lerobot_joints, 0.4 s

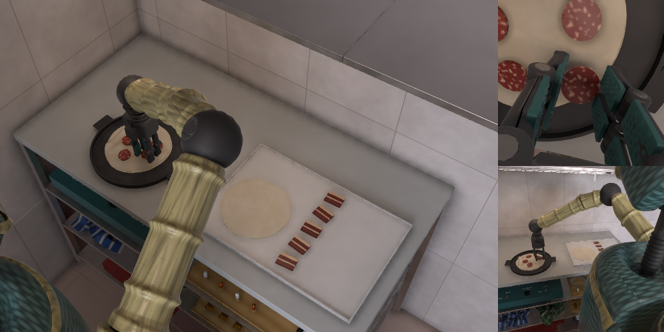R joints 117 -6 54 83 -53 -61 69, 709 253 61, -1 -1 -100, 2 -100 1, 35. Torso joints 553. Camera -16 -600 1340, 51 35 -78, 55 -83 -1
{"j1.pos": 116.9, "j2.pos": -6.2, "j3.pos": 54.2, "j4.pos": 82.9, "j5.pos": -53.0, "j6.pos": -60.6, "j7.pos": 68.8, "grip.pos": 32, "t1.pos": 552.5}

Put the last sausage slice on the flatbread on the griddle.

{"j1.pos": 115.3, "j2.pos": -8.0, "j3.pos": 53.6, "j4.pos": 81.9, "j5.pos": -53.8, "j6.pos": -59.0, "j7.pos": 69.8, "grip.pos": 31, "t1.pos": 553.0}
